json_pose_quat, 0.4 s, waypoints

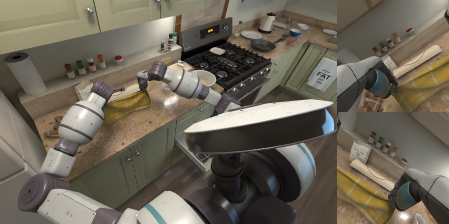R 856 -192 1080, 15 -1 -99, 99 -1 15, 0, tips 21 45 154, 30 62 155, 6 60 153. L 859 74 1083, 16 -1 -99, -99 1 -16, 0, tips 22 -48 154, 31 -65 155, 6 -62 154. Base. Camera 34 264 1796, 54 -45 -71, -61 -79 4
{"right": {"position": [0.856, -0.192, 1.080], "rotation": [0.056, 0.708, 0.702, 0.052], "gripper": 0.000, "thumb": [0.021, 0.045, 0.154], "index": [0.030, 0.062, 0.155], "middle": [0.006, 0.060, 0.153]}, "left": {"position": [0.859, 0.074, 1.083], "rotation": [0.056, -0.701, 0.709, -0.059], "gripper": 0.000, "thumb": [0.022, -0.048, 0.154], "index": [0.031, -0.065, 0.155], "middle": [0.006, -0.062, 0.154]}, "base": [0.000, 0.000, 0.000]}

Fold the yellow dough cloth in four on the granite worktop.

{"right": {"position": [0.820, -0.190, 1.065], "rotation": [0.083, 0.706, 0.700, 0.073], "thumb": [0.026, 0.085, 0.137], "index": [0.028, 0.037, 0.143], "middle": [0.007, 0.051, 0.148]}, "left": {"position": [0.823, 0.076, 1.068], "rotation": [0.078, -0.699, 0.707, -0.081], "gripper": 0.001, "thumb": [0.026, -0.085, 0.137], "index": [0.029, -0.040, 0.144], "middle": [0.007, -0.050, 0.149]}}
